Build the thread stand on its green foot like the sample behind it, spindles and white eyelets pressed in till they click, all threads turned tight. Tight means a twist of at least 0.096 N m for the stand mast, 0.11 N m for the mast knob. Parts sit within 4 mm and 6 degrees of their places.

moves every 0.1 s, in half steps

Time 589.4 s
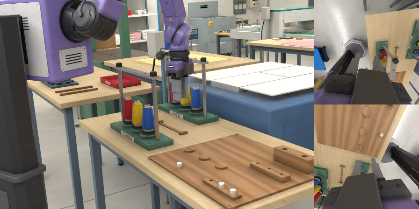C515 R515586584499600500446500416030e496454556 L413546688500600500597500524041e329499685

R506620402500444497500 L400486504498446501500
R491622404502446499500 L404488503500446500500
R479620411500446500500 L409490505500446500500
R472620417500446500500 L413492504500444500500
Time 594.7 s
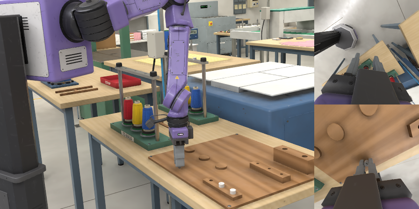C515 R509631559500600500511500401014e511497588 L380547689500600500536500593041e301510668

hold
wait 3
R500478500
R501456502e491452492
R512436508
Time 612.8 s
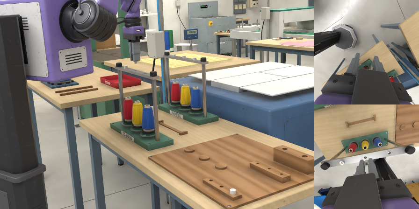C515 R473558653500600499548499412014e464453586 L380547690500600500536500593041e301510668

R492508506
hold
hold
hold
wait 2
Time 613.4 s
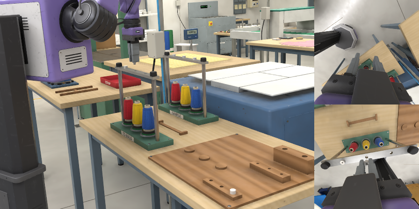C515 R473559653500600500548500412014e464453587 L380547689500600500536500593041e301510668

hold
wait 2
R500522500
R502540499
R502544499
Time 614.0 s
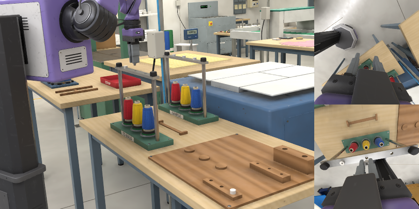C515 R473561653500600500548500412014e464454588 L380547689500600500536500593041e301510668

R502534499
R500520500
R500512500
R500510500
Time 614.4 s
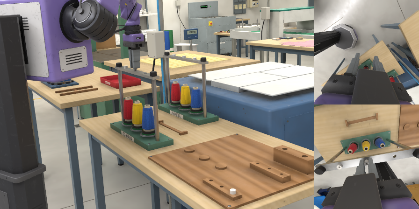C515 R473565653500600500548500412014e464456590 L380547689500600500536500593041e301510668

R500510500
hold
hold
hold
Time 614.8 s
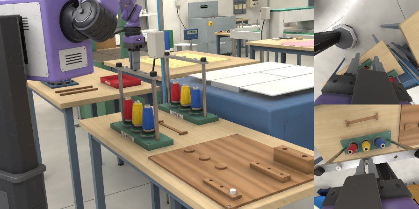C515 R473566653500600500548500412014e464456591 L380547689500600500536500593041e301510668

hold
R500504500
R500508500
R500514500
R500518500
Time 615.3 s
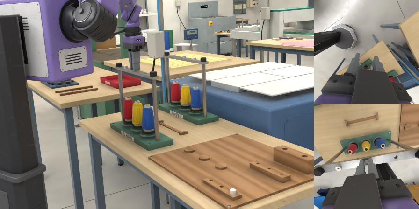C515 R473567653500600500548500412014e464457591 L380547689500600500536500593041e301510668

R502522499
R502524499500500500500
hold
hold
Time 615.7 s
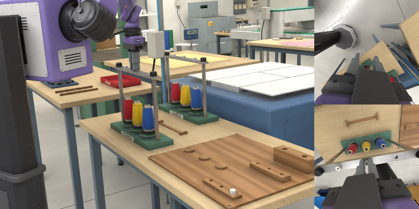C515 R473567653500600500548500412014e465457591 L379547689501600500536500593041e301510668

R502516499
R502510499
R502504499
R502498499
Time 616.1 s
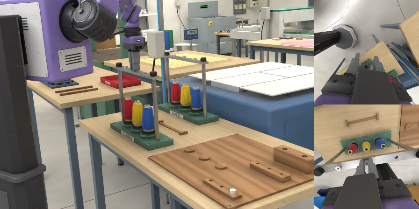C515 R473567653500600500548500412014e464457591 L380547689500600500536500593041e301510668

hold
hold
hold
hold
R502498499500500500515
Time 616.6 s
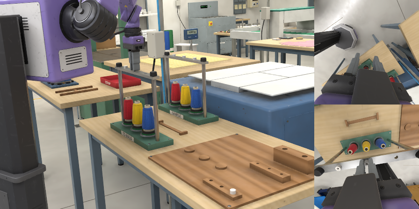C515 R473567653500600500548500412014e464456591 L380547689500600500536500593041e301510668

hold
hold
R500498500
R502486499
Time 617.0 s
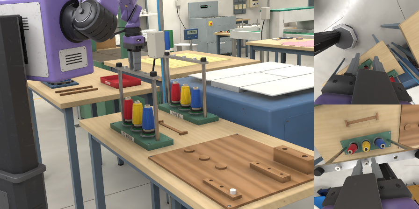C515 R473567653500600500548500412029e464456591 L380547689500600500536500593041e301510668

R505464496500504500500
R522446482500506500500
R548440458500510500500
R575450431500512500500
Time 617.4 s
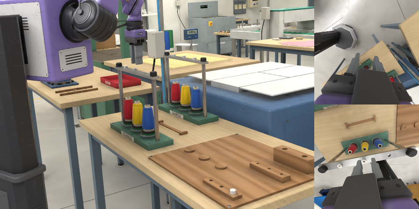C515 R477560650500600500546500411029e465453586 L380547690500600500536500593041e301510668

R598470408500514500500e543466426
R606490393498512501500
R609508383498512501500
R604520377498510501500
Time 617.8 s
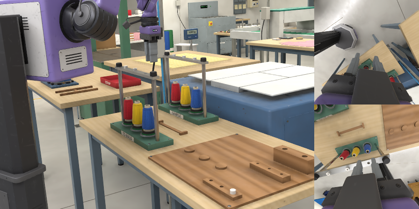C515 R492558635500600500540501408029e471449576 L380547689500600500536500593041e301510668

R598528374499510498500
R592534369499508498500
R586538365499508498500
R581542362499508498500
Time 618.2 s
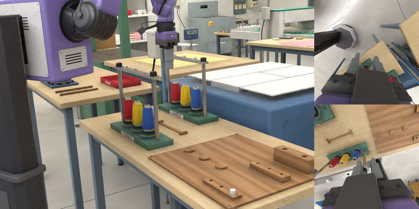C515 R506562616500600500535501407029e478447566 L380547689500600500536500593041e301510668

R577546360499508498500
R571550359499508498500e544508441
R567552358499508498500e547512441
R562554357e547514441
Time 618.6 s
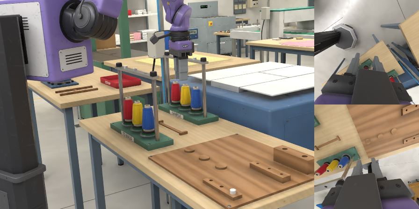C515 R517570596500600501532501405029e485448557 L380547689500600500536500593041e301510668

R558556355500508500500e545518445
R553558353e545522445
R549560354499508498500e545526445
R546562354499508498500e547530444
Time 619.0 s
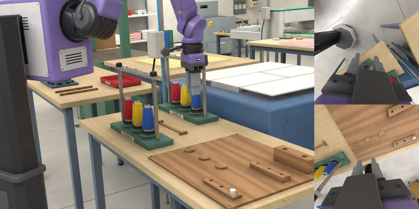C515 R525578575499600501528501404029e492451548 L380547689500600500536500593041e301510668

R543566354499508498500e549536442
R543568354497508500500e549542440
R541570353e549546442
R538572353497506500500e548550445
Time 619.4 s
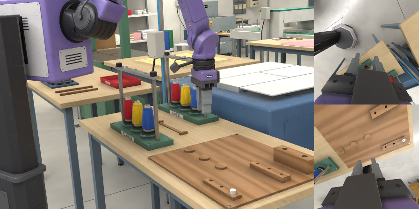C515 R531588554499600501525501403029e499456538 L380547689500600500536500593041e301510668

R536574354499508498500e548554448
R535576356499508498500e548560448
R533580357497508497500e546568442
R532584358497508497500e544576441
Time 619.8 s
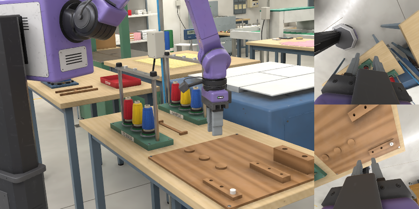C515 R536600533499600501521501402029e506465530 L380547689500600500536500593041e301510668

R531590361497510497500e544584441
R528598366499512498500e543592445
R527606375499512498500e542604447
R522606394497512500500e537604457
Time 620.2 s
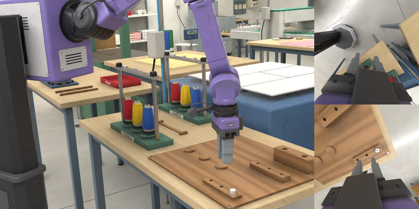C515 R540614514499600501515501401029e513478521 L380547689500600500536500593041e301510668

R518598421499512498500e530596468
R511576450e521574478
R507548474499506498500e513548487
R503522487
